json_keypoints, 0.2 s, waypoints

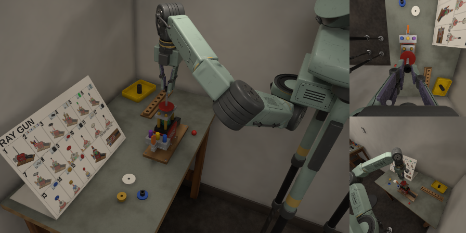R 625 115 1061, 0 0 -100, 100 9 0, 16. Base. Camera 244 870 1571, 33 -72 -61, -89 -45 6
{"arm": {"points": [625.3, 115.3, 1180.9, 606.9, 113.4, 1061.0, 643.1, 116.5, 1060.9]}, "base": [0.0, 0.0, 0.000]}

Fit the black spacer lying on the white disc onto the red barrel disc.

{"arm": {"points": [625.3, 115.1, 1178.4, 609.0, 113.4, 1058.5, 641.3, 116.2, 1058.4]}, "base": [0.1, 0.0, 0.000]}
